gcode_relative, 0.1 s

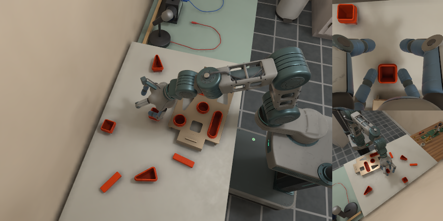R 718 147 118, 56 0 -83, -58 -71 -39, 65, tips 0 -42 158, 42 0 158, 0 42 157, -42 0 158. Base. Camera 521 534 961, 13 -41 -91, -95 -32 1

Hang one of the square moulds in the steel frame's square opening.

G91 G1 X0.0 Y0.0 Z0.0 A0.0 B0.0 C0.0 S65.5
